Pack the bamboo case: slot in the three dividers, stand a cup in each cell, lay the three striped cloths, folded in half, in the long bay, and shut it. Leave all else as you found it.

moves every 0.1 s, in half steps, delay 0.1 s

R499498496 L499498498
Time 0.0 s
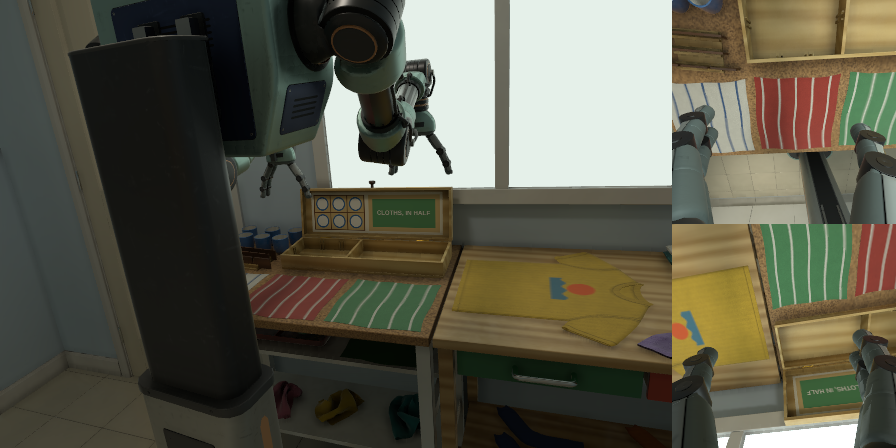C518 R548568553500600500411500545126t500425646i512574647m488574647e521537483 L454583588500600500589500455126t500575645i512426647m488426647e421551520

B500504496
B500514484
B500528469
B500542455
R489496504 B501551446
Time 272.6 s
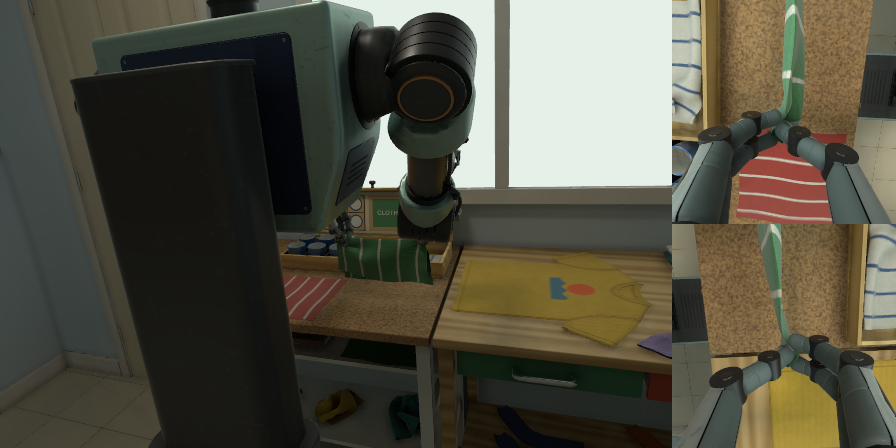C518 R543609530479597512535495594000t500501642i512512645m488512644e533565447 L494609548524597495465504406000t500500643i512490646m488487644e447565479

hold
hold
hold
hold
hold
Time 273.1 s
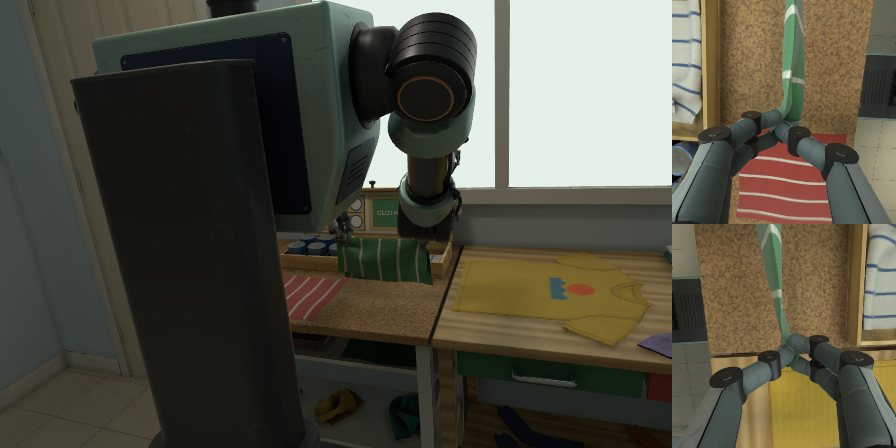C518 R543609530479597512535495594000t500501642i512512645m488512644e533565447 L494609548524597495465504406000t500500643i512490646m488487644e447565479

hold
hold
hold
B506501500
B517503499
B531505498
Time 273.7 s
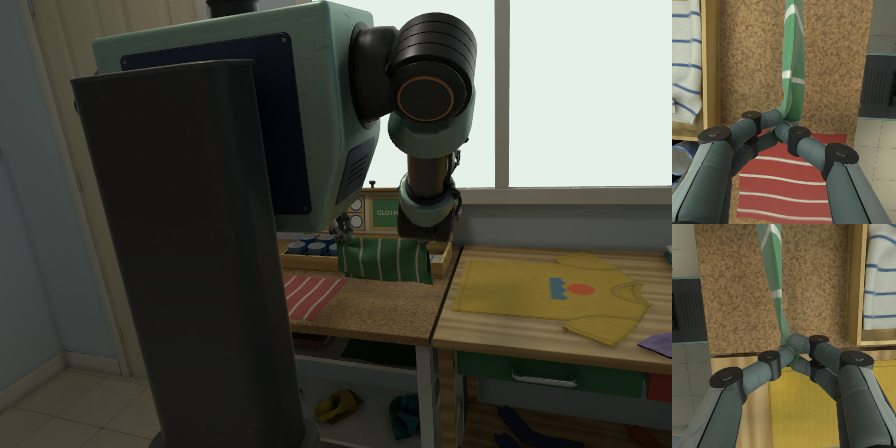C518 R543608531479597513535495594000t500501642i512512645m488512644e534565450 L494608549524597496465505406000t500500643i512490646m488487644e448565482

B541506497
B548507497
B549507498
B548507498
R496492489 B542506497
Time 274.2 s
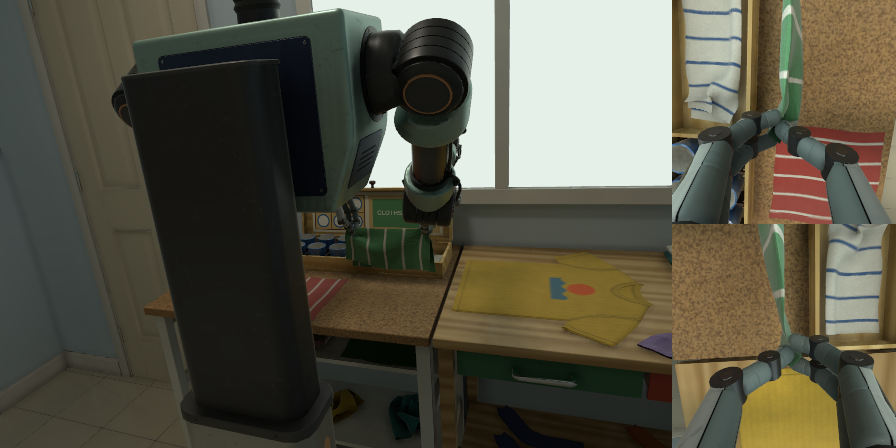C518 R550609556479597512535496593000t500501642i512512645m488512644e540565474 L501609574524597495464504407000t500500643i512490646m488487644e454565507

B534505497
B522503499
B509502500
hold
hold
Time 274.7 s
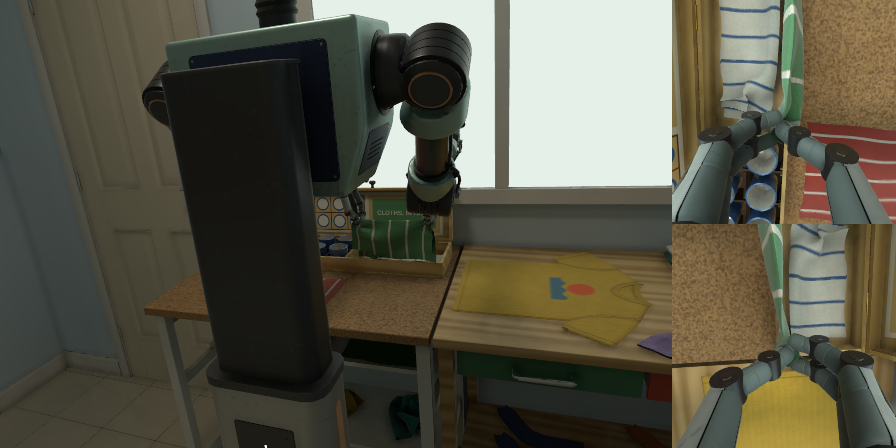C518 R553609568479597512536496593000t500501642i512512645m488512644e542566484 L504609586524597495464504407000t500500643i512490646m488487644e456566517

hold
hold
hold
hold
hold
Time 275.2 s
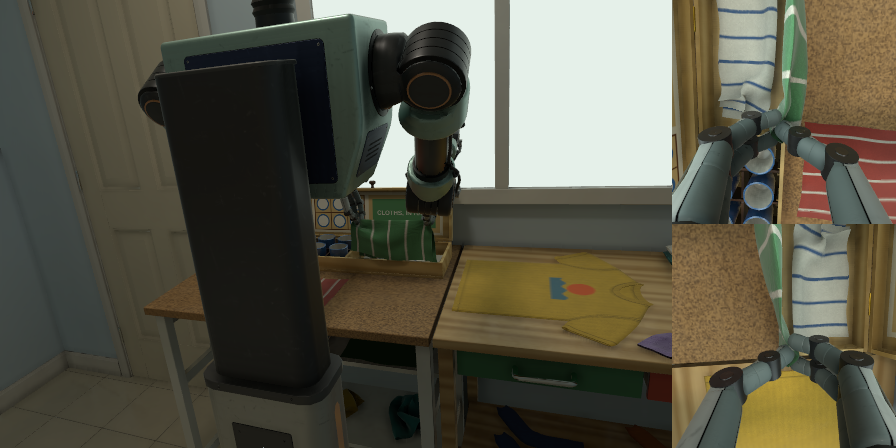C518 R553609567479597513536496593000t500501642i512512645m488512644e542565484 L504609585524597495464504407000t500500643i512490646m488487644e456565517

hold
hold
hold
hold
hold
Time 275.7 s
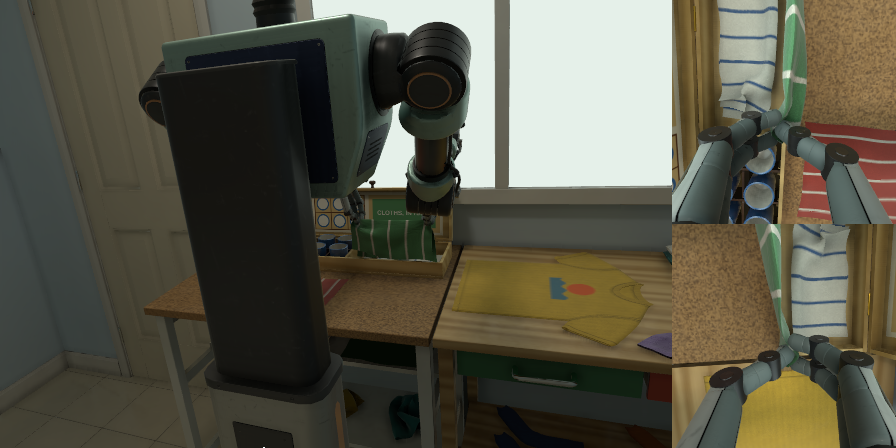C518 R553609567479597513536495593000t500501642i512512645m488512644e542565484 L504608585524597495464504407000t500500643i512490646m488487644e456565517

hold
hold
hold
hold
hold
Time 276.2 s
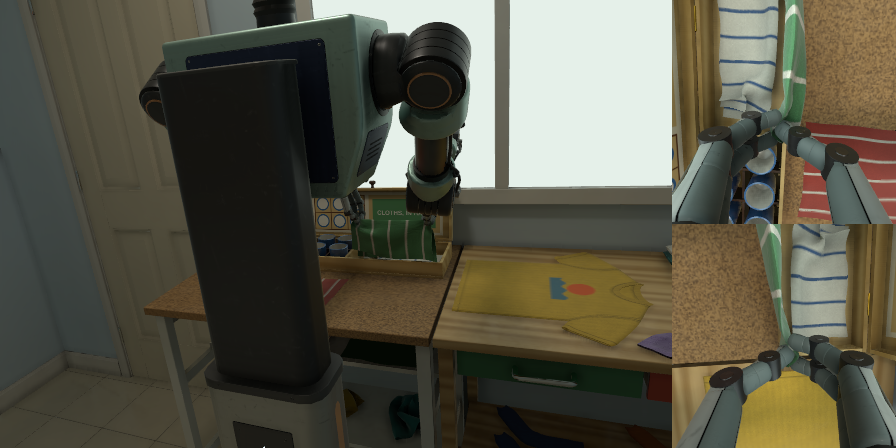C518 R553609567479597513536495593000t500501642i512512645m488512644e542565484 L504608585524597495464504407000t500500643i512490646m488487644e456565517

hold
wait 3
R501496502501500497500 L499496503503500501500
R501494508504500494500 L501494508506500500500
R501490515508500493500 L503490514511500500500
R502488518509500490500 L505488519513498501500
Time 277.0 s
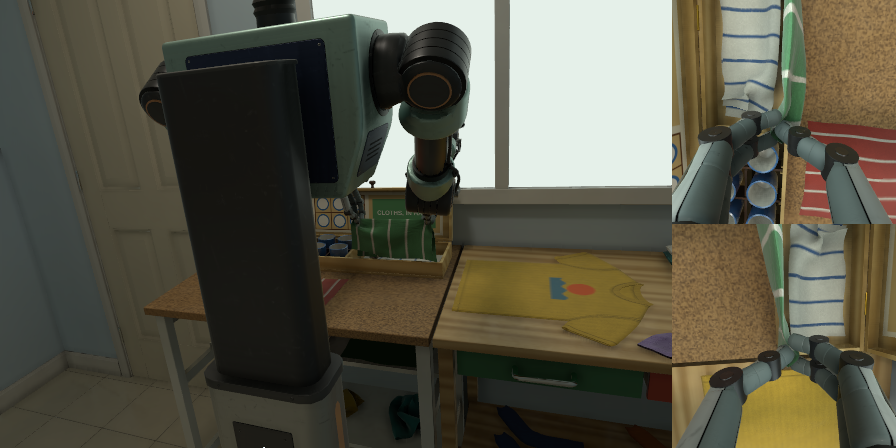C518 R553608568482597515536493593000t500501642i512512645m488512644e541565484 L504608587524597498464507407000t500500643i512490646m488487644e457565517

R502488523508502488500 L506488523516498503500
R503488526510502488500 L507490525516498503500
R506492528510502488500 L508492527518498502500
R507496530510502488500 L509494529518498502500
R507498531512502487500 L510498528516498503500
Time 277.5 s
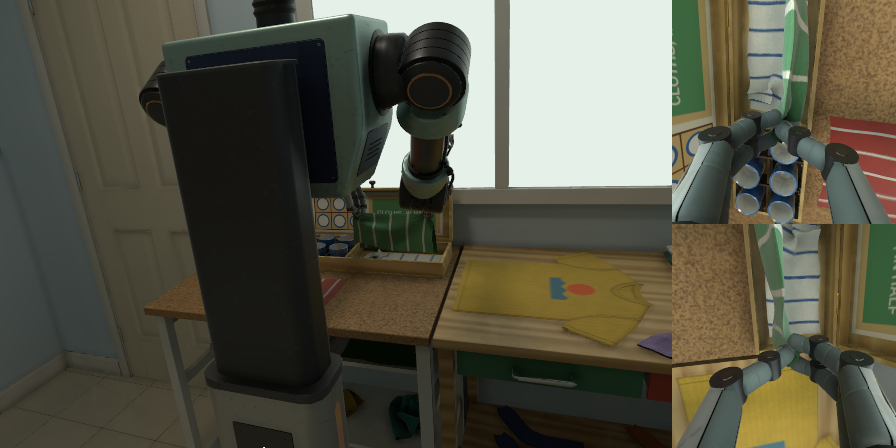C518 R555606576492597523536481591000t500501642i512512645m488512644e538563487 L506606595522597513465520408000t500500643i512490646m488487644e459564517

R512500532512502487500 L514500531518498502500
R514504531510502488500 L514504531518498502500
R512504532510502488500 L514504531518498502500
R512504532512502487500 L514504533515498501500
R512506532511502490500 L512506532515498501500
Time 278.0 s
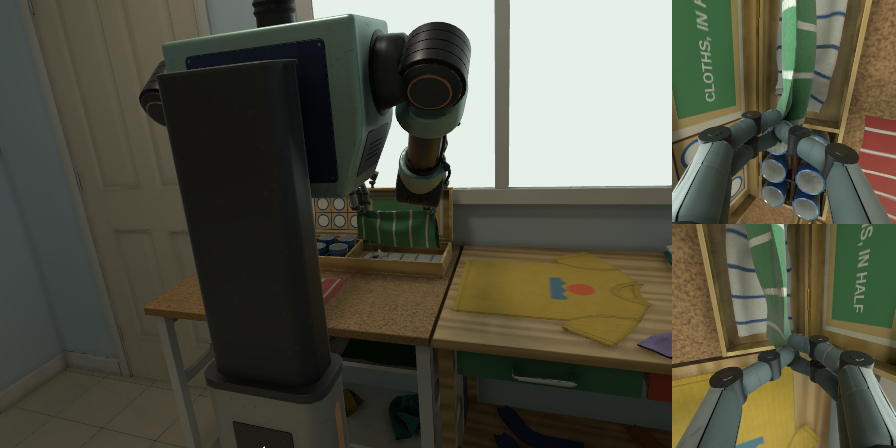C518 R558607586504594533534467588000t500501642i512512645m488512644e537561489 L510607604519594528466533412000t500500643i512490646m488487644e462561518

R512510532509502490500 L510510533513498501500
R512514532508502493500 L512514532511498500500
R511516530508500493500 L511516530510498498500
R512518527506500493500 L510518528508498499500
R510522520505502496500 L508522523506498500500
